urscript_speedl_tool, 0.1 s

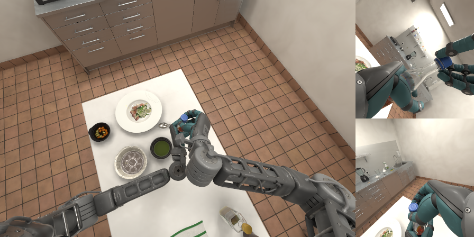R 23 528 203, -53 70 47, 69 4 72, 19, tips 16 30 124, 21 64 125, 4 64 126, -12 58 122. L 48 625 244, 66 -2 75, 75 -3 -66, 2, tips 15 -13 124, 20 -28 97, 6 -30 90, -9 -28 87. Base. Head 11 69. Camera 980, 0 93 36, 100 0 0

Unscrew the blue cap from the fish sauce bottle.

speedl(in_tool([-0.004, 0.009, -0.004, 0.44, -0.04, -0.53]), a=5) # right
rq_move(243) # right
set_thumb([0.000, 0.000, 0.000]) # right
set_index([0.000, 0.000, 0.000]) # right
set_middle([0.000, 0.000, 0.000]) # right
set_ring([0.000, 0.000, 0.000]) # right
speedl(in_tool([-0.002, 0.039, 0.004, -0.68, -0.02, -0.06]), a=5) # left
rq_move(255) # left
set_thumb([0.000, 0.000, 0.000]) # left
set_index([0.000, 0.000, 0.000]) # left
set_middle([0.000, 0.000, 0.000]) # left
set_ring([0.000, 0.000, 0.000]) # left
set_base([0.000, 0.000, 0.00])
set_head([0.00, 0.00])
